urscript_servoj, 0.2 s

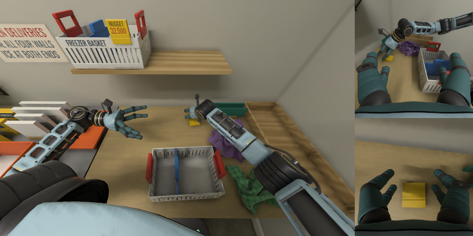R joints 60 -3 -70 57 34 -55 122, 631 110 50, 56 31 -77, 48 -88 0, 77, tips 19 -46 131, 19 47 131, -19 47 131, -19 -47 131. L joints -39 47 38 120 -44 70 -161, 363 269 203, 36 -92 -14, -92 -38 13, 112, tips 19 77 126, 19 -77 126, -19 -63 132, -19 63 131. Torso joints 691. Base. Head 20 48. Camera 126 29 569, 62 23 -75, 35 -94 0
servoj([1.0556, -0.0538, -1.2186, 1.0014, 0.5864, -0.9632, 2.1372]) # right
rq_move(79) # right
set_thumb([0.019, -0.046, 0.131]) # right
set_index([0.019, 0.047, 0.131]) # right
set_middle([-0.019, 0.047, 0.131]) # right
set_ring([-0.019, -0.047, 0.131]) # right
servoj([-0.6844, 0.8278, 0.6582, 2.0942, -0.7687, 1.2191, -2.8177]) # left
rq_move(0) # left
set_thumb([0.019, 0.077, 0.126]) # left
set_index([0.019, -0.077, 0.126]) # left
set_middle([-0.019, -0.063, 0.132]) # left
set_ring([-0.019, 0.063, 0.131]) # left
set_torso([0.691])
set_base([0.000, 0.000, 0.0000])
set_head([0.3550, 0.8398])

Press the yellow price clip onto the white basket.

servoj([1.0485, -0.0600, -1.2223, 0.9860, 0.5802, -0.9489, 2.1371]) # right
set_thumb([0.019, -0.047, 0.131]) # right
set_middle([-0.019, 0.047, 0.132]) # right
servoj([-0.6837, 0.8282, 0.6578, 2.0930, -0.7682, 1.2197, -2.8181]) # left
set_index([0.019, -0.077, 0.125]) # left
set_ring([-0.019, 0.063, 0.132]) # left
set_base([0.000, 0.000, -0.0001])
set_head([0.3554, 0.8414])
